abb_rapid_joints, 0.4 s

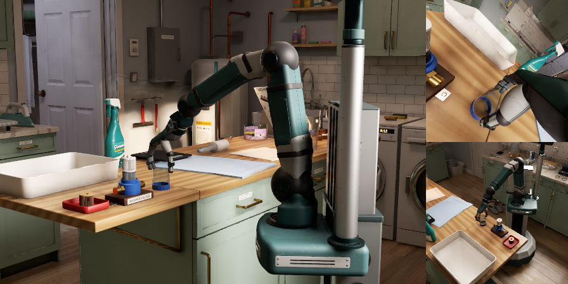R joints 36 1 118 24 0, 463 -272 71, 0 0 -100, 81 -59 0, 71, tips 15 4 125, 21 90 125, 4 91 125. Torso joints 479. Base. Camera 187 1521 425, 6 -99 -15, -100 -6 0
MoveAbsJ [35.8,1.4,118.0,23.7,0.1], vmax, fine, tool0;
g_MoveTo 71.5;
Set_thumb [15.0,4.2,124.7];
Set_index [21.4,90.1,125.3];
Set_middle [3.9,91.2,124.8];
Set_torso [479.2];
Set_base [0.0,0.0,0.0];

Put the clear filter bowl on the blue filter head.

MoveAbsJ [35.8,1.3,118.0,23.6,0.1], vmax, fine, tool0;
g_MoveTo 66.4;
Set_thumb [14.8,5.2,124.7];
Set_index [21.4,86.9,125.3];
Set_middle [3.9,86.9,125.7];
Set_base [0.1,0.0,0.0];
